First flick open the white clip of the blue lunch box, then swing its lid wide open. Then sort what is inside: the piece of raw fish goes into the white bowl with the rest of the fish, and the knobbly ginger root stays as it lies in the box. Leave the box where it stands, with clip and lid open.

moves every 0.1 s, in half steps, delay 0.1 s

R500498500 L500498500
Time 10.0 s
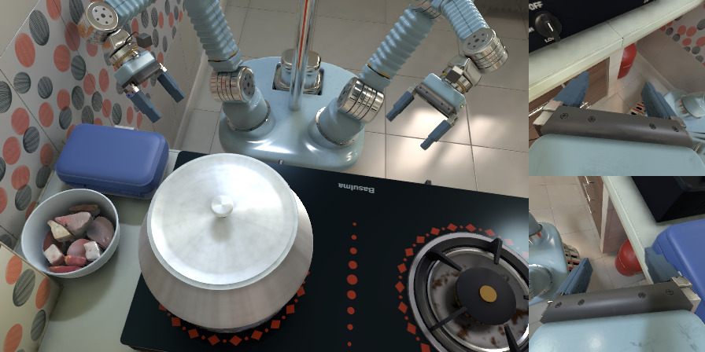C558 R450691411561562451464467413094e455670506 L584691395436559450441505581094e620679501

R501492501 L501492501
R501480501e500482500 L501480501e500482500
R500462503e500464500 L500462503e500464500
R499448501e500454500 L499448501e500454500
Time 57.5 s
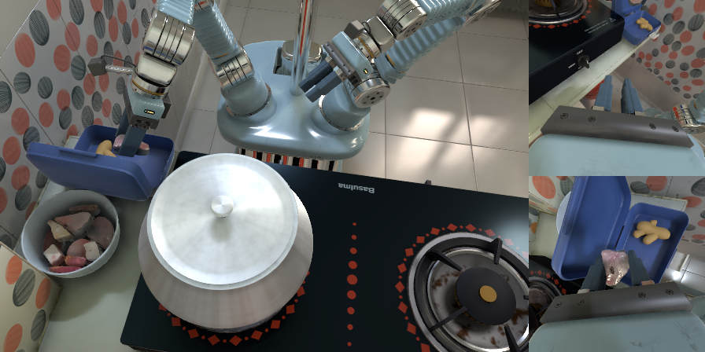C558 R436667368452580464468522592041e461650463 L525665400425554463456500590020e627657470

R506446481469524505500
R504448477469524505500
R500448470466522505500
R494448465465520503500
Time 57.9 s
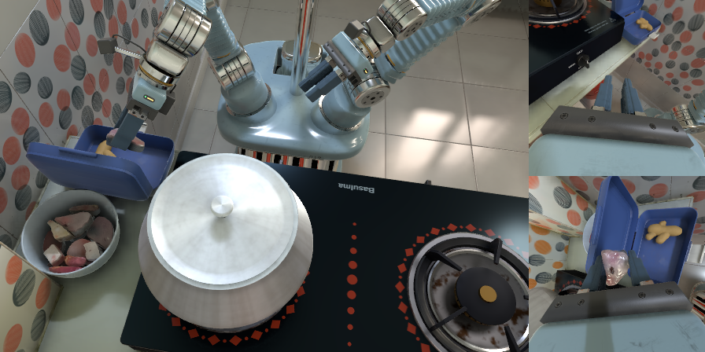C558 R438656364443570457483541590041e464650460 L525665400425554463456500590020e627657470

R486452458465520501500
R481456449464518498500
R475466441466518496500
R474476439466518494500
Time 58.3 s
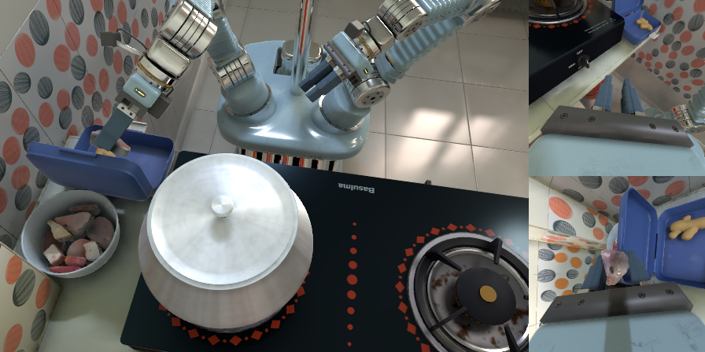C558 R435647355436559450495562578041e468652454 L525665400425554463456500590020e627657470

R478490440467518492500
R481498446468518488500
R489506453469520486500
R492510458469522486500
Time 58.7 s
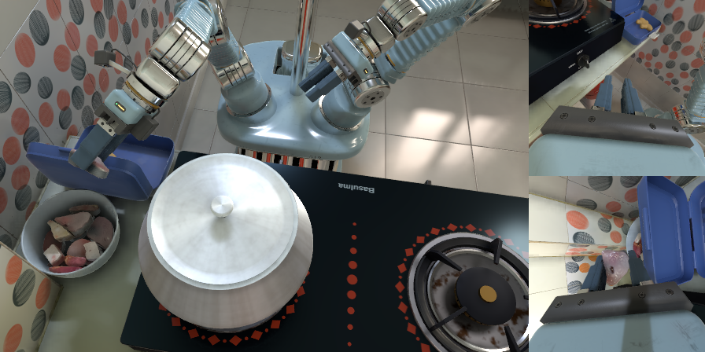C558 R431645342433551446509578562041e471658441 L525665400425554463456500590020e627657470

R495516463472522486500
R498520466472522483500
R498524469472522483500
R497526470472520483500
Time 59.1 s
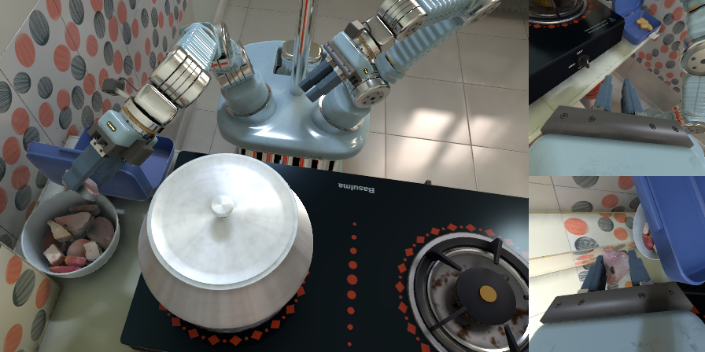C558 R430648334430548447527587542041e473665431 L525665400425554463456500590020e627657470

R496528472471520482500
R491532474472520480500
R484542475475518477500
R480550480479516476500
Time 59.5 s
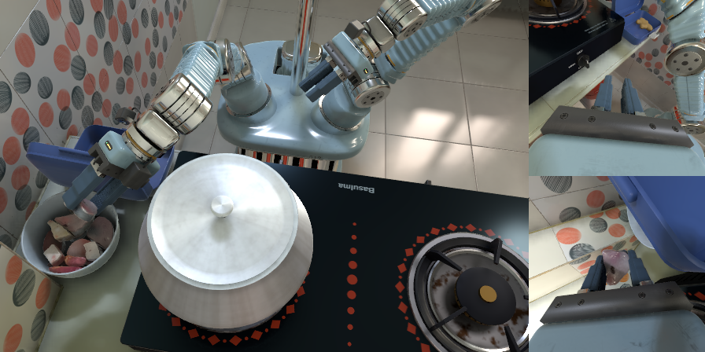C558 R429655328428546448543588520041e474670426 L525665400425554463456500590020e627657471

R482550490487514478500
R489546498496512480500
R495544506502512483500
R496544510505512486500
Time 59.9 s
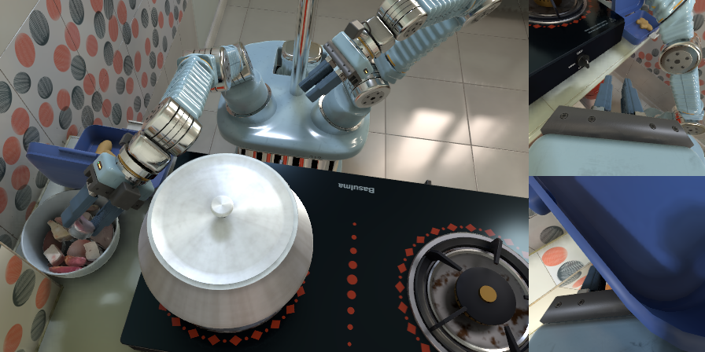C558 R425665324431552451558582506041e472673423 L525665400425554463456500590020e627657471

R501538511505512488500
R501534511505510488500
R502520507504506493500
R500508506
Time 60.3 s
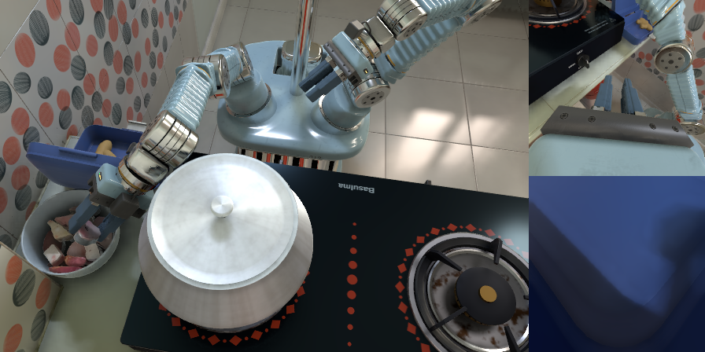C558 R425674326432560458565576503041e471675421 L525665400425554463456500590020e627657471

R502500504501500499500
hold
hold
hold
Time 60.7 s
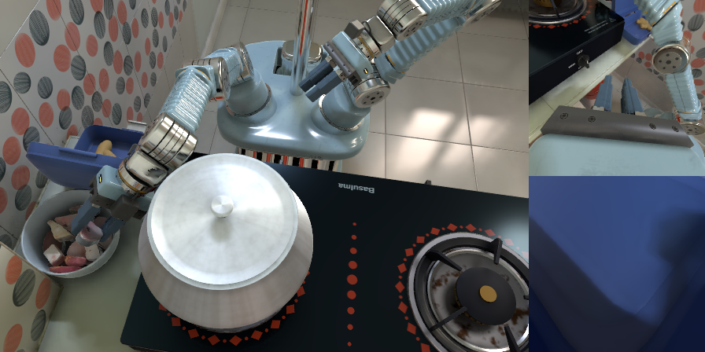C558 R425675326433562460567574503041e471677420 L525665400425554463456500590020e627657471

hold
hold
R500496503
R499496504
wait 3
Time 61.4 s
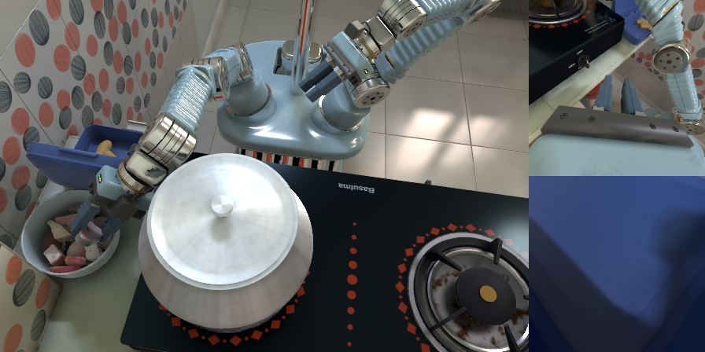C558 R425675326433562460567574504041e471676421 L525665400425554463456500590020e627657471

R500498503500500500530
hold
R500496503
hold
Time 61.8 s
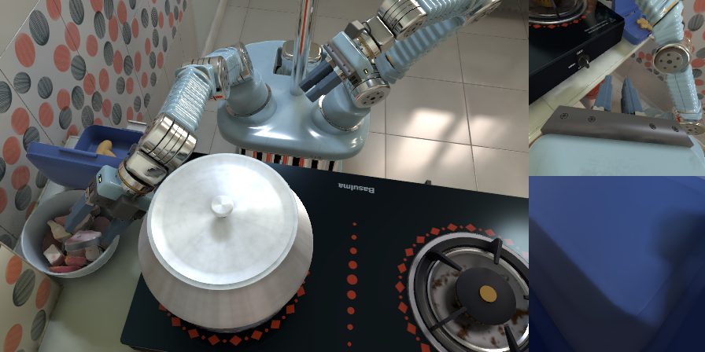C558 R425675326433562460567574504069e471676421 L525665400425554463456500590020e627657471

hold
hold
hold
R499480499495496506500
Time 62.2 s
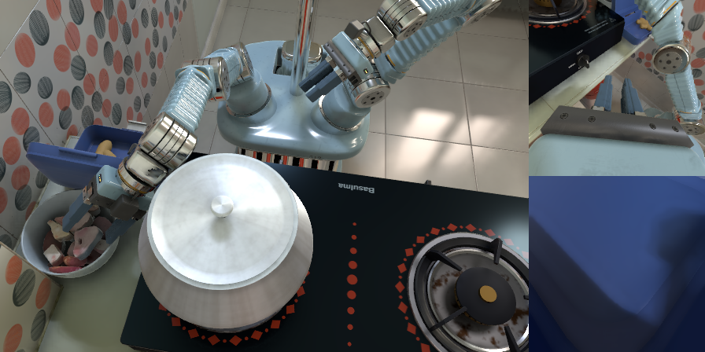C558 R425675326433562460567574504071e471676420 L525665400425554463456500590020e627657470

R498460496492490512500
R501444496494486516500e509482516
R504438496496484520500e513488509
R513434501503484524500e515492508
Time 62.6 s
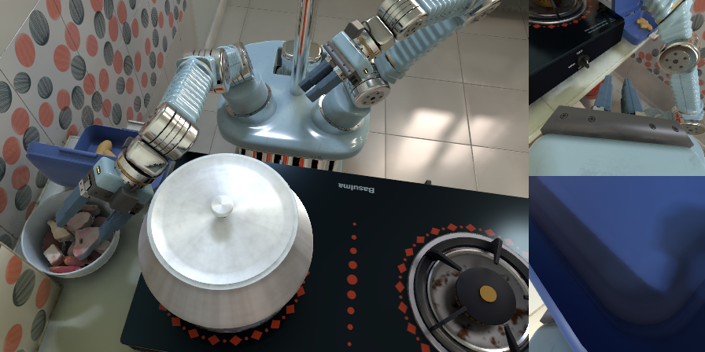C558 R425667325431555453560580505071e472673423 L525665400425554463456500590020e627657471

R518430513510482525500e513490506
R520440520517482523500
R514452526523482523500
R509460529524482521500
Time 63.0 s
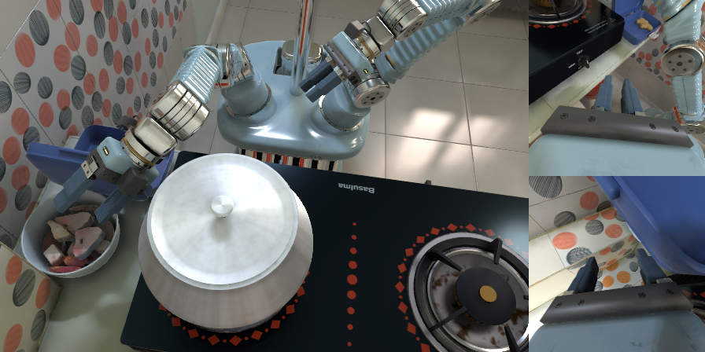C558 R429655327429547448544588519071e474670425 L525665400425554463456500590020e627658470

R505466531525482520500
R503470532525480517500
R501472533526480515500 L499498501
R501474535525480514500
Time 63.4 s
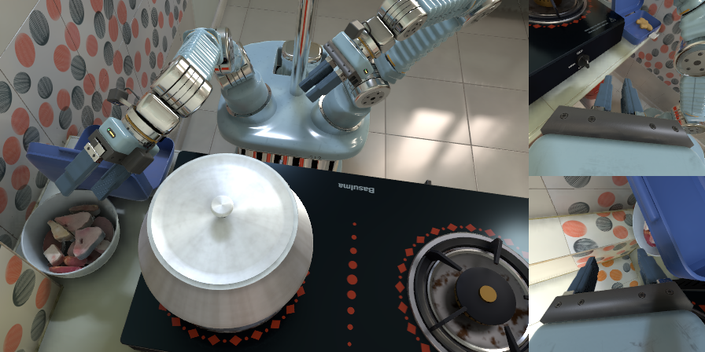C558 R430649333430547447528587540071e474665431 L525665400425554463456500590020e627658470

R502478537525480514500
R502480537523482513500
R503484532522484511500
R504492520513490506500
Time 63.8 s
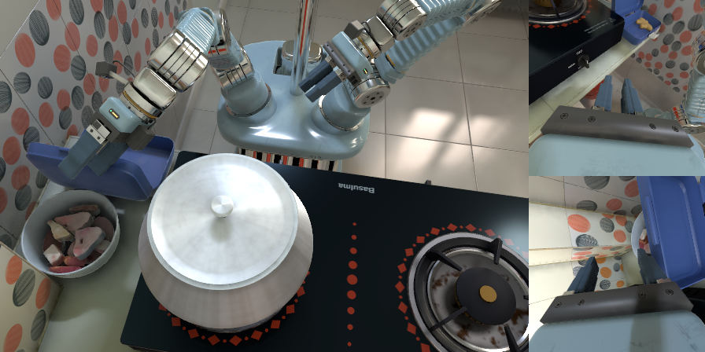C558 R430645340432550446513581558071e472659438 L525665400425554463456500590020e627657470

R501496511
hold
hold
hold
R506494505507494507500
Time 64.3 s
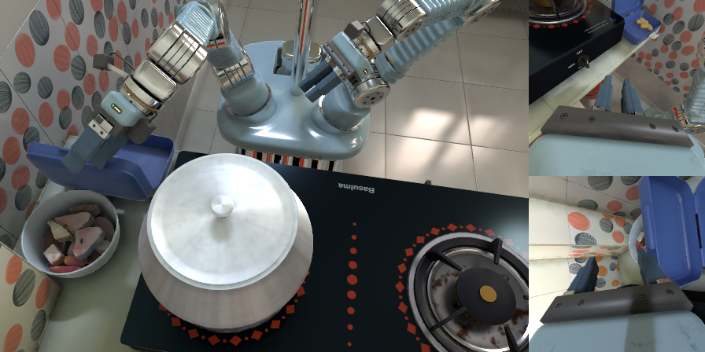C558 R430644342433551446510579561071e471658441 L525665400425554463456500590020e627657470

R510490509512486513500
R516486512517480517500
R516484515519478517500
R519484514521478519500
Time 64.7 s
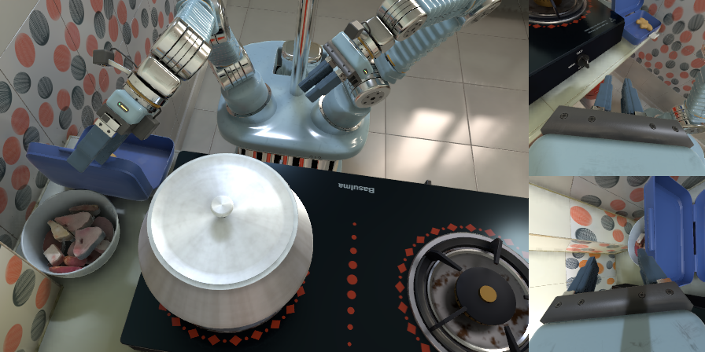C558 R432643343434550444499574567071e471656444 L525665400425554463456500590020e627657470

R516486515521478519500
R518486513521478519500
R518486513521478519500
R519486514520478520500
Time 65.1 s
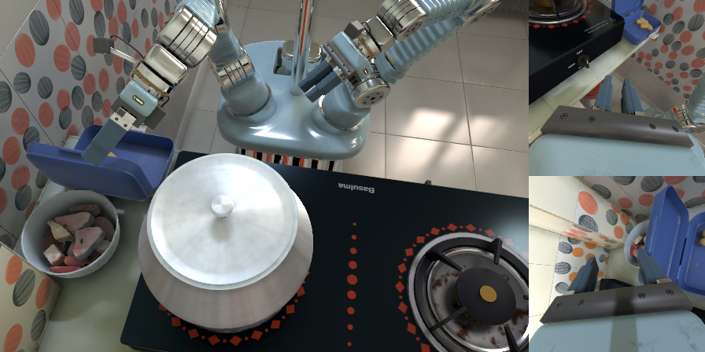C558 R436641346436550441478562576071e471654448 L525665400425554463456500590020e627657470

R516486515520478520500
R515486513519480517500
R513488512516482515500
R509492508510490509500
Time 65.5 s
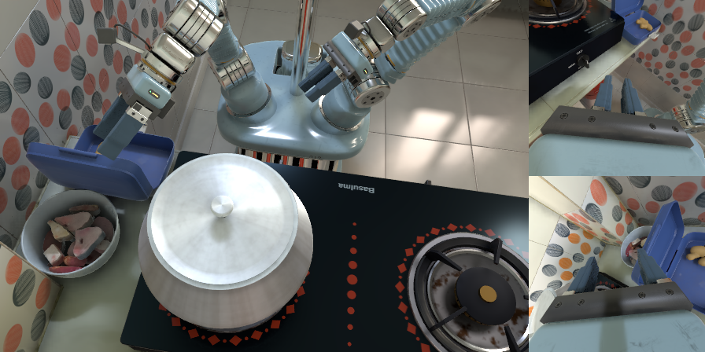C558 R439638348439550439459546579071e470652451 L525665400425554463456500590020e627657470

hold
hold
hold
hold
hold
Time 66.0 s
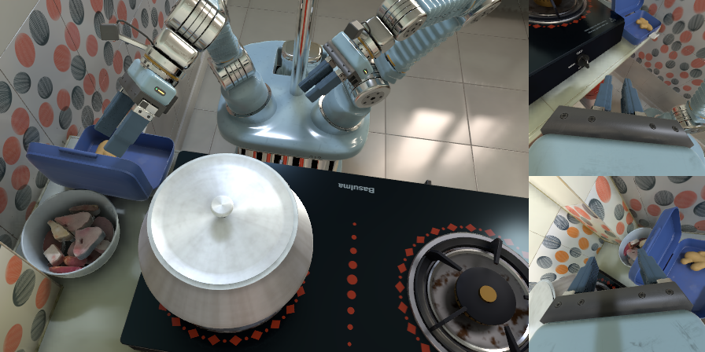C558 R441638349439550438453541579071e470652451 L525665400425554463456500590020e627657470

hold
hold
hold
R500498503500498500500
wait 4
R499496501
hold
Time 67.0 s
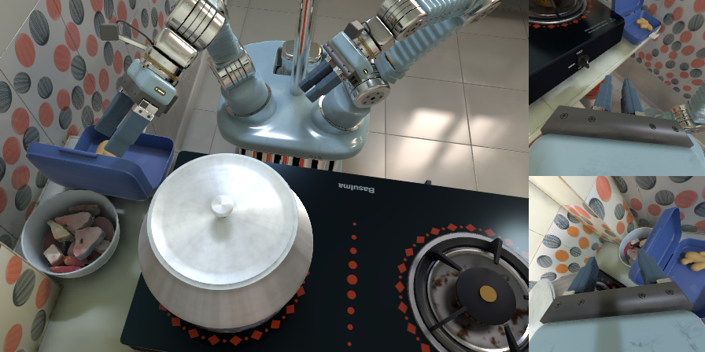C558 R441638349440550438453540578071e470652452 L525665400425554463456500590020e627657470

done
